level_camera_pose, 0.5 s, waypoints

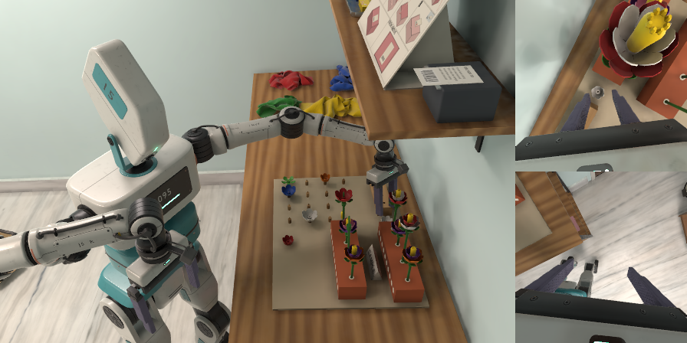R -250 824 608, 0 100 0, -59 0 -81, 128. L 356 1074 1140, 8 99 -13, -82 -1 -58, 52. Base. Camera 1164, -5 61 79, 100 8 0
R438706402500600500441500419128 L589768535508599487418499442052 B500500500

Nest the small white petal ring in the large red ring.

R437706402500600500441500419128 L591781537508599488418500442052
